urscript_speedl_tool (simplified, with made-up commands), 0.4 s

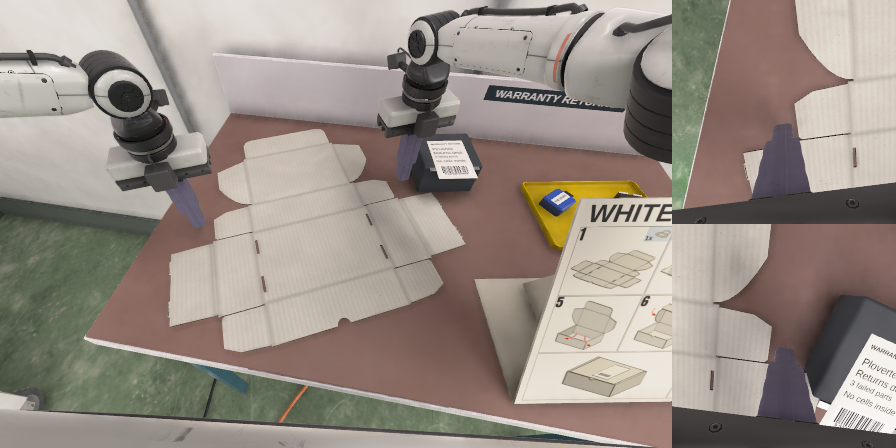R 141 445 467, 0 100 0, 96 0 29, 0. L -259 446 346, 0 100 0, 96 0 29, 0. Head 3 53. Camera 494, 0 80 60, 100 0 0

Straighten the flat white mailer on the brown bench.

right: speedl(in_tool([0.010, -0.005, 0.079, 0.00, 0.00, 0.00]), a=5)
right: rq_move(253)
left: speedl(in_tool([0.011, 0.003, 0.080, 0.00, 0.00, 0.00]), a=5)
left: rq_move(254)
set_head([0.00, 0.00])
